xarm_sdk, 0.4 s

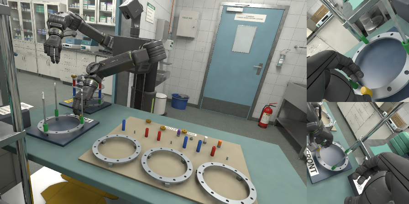R 585 22 258, 0 0 -100, 64 77 0, 30, tips 12 18 105, 20 61 105, 5 61 105, -8 34 56, -17 33 50. L 591 241 69, 9 3 -100, -87 -49 -9, 30, tips 13 -18 104, 20 -60 105, 5 -60 105, -8 -34 55, -18 -33 50. Base. Camera 964 908 400, -76 -56 -33, -62 77 13
right.set_servo_cartesian([585.1, 21.7, 258.2, -179.8, 0.0, 140.5])
right.set_gripper_position(318)
right.move_thumb(12.2, 18.0, 104.9)
right.move_index(19.9, 60.7, 105.4)
right.move_middle(5.2, 60.8, 105.4)
right.move_ring(-8.3, 33.6, 56.0)
right.move_little(-17.3, 33.0, 50.1)
left.set_servo_cartesian([591.5, 240.6, 69.2, -174.8, -0.9, -60.4])
left.set_gripper_position(312)
left.move_thumb(12.6, -18.3, 104.3)
left.move_index(19.6, -60.5, 105.1)
left.move_middle(5.4, -60.4, 104.8)
left.move_ring(-7.9, -33.7, 55.2)
left.move_little(-17.7, -32.8, 49.9)
base.move(0.0, 0.0, 0.0)

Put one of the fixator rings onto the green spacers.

right.set_servo_cartesian([667.3, -19.7, 234.9, -180.0, 0.3, 142.9])
right.set_gripper_position(311)
right.move_thumb(12.3, 18.1, 104.9)
right.move_index(19.8, 60.5, 105.0)
right.move_middle(5.1, 60.2, 105.4)
right.move_ring(-8.3, 33.6, 56.2)
right.move_little(-17.0, 33.0, 50.1)
left.set_servo_cartesian([619.6, 196.6, 171.8, -174.8, -0.9, -60.4])
left.set_gripper_position(318)
left.move_thumb(12.7, -17.9, 104.3)
left.move_index(19.5, -60.3, 104.6)
left.move_middle(5.3, -60.6, 104.8)
left.move_ring(-7.9, -33.7, 55.4)
left.move_little(-17.6, -32.9, 50.0)
